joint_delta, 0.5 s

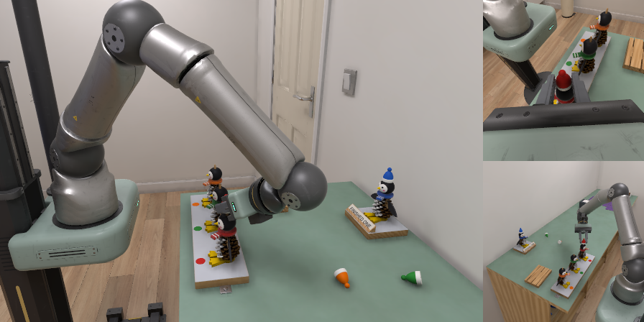R joints 49 41 15 95 13 100 22, 376 -181 157, -44 74 -51, 86 51 0, 27. Torso joints 481. Base. Camera 303 -783 485, 16 92 -35, 99 -17 0

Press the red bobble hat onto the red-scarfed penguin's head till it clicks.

R499506499503498491497473 B500500500
